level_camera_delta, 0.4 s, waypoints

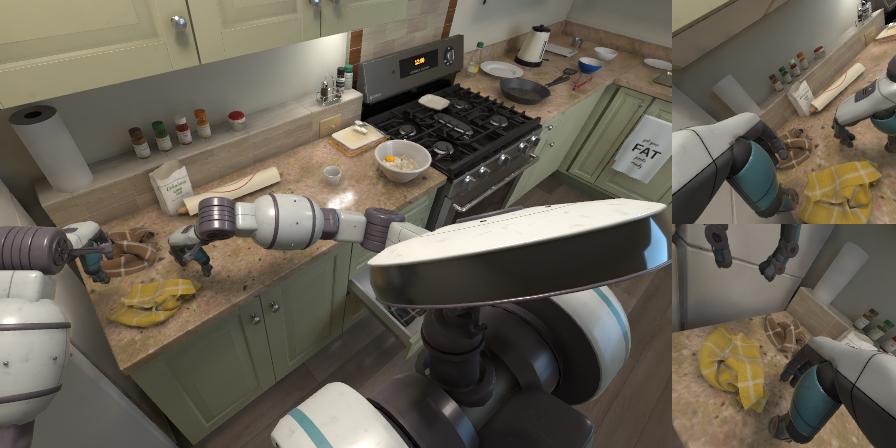R -358 794 615, 0 100 -1, -87 0 49, 59, tips 21 18 153, 30 98 155, 6 98 154. L -509 668 511, -3 100 9, 37 10 -92, 49, tips 21 -23 153, 30 -92 154, 6 -93 154. Base. Camera 1796, 3 71 71, 100 -4 0

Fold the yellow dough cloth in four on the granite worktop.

R504530501463530528498t500501500i500499500m500498500 L500500500500500500501t500500500i500500500m500500500 B500500500
